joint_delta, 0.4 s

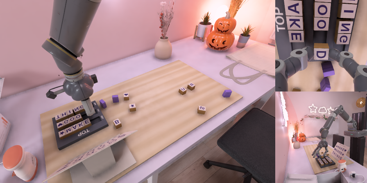R joints -9 52 6 85 -23 43 18, 707 142 70, 13 -1 -99, 98 -12 13, 24, tips 0 -25 176, 30 107 169, 0 23 178, -30 108 170. Torso joints 765. Base. Camera 244 214 510, 61 -44 -66, -62 -78 -5

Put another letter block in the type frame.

R503513501498505485502485t500503499i500501500m500495499r500500500 B500500500
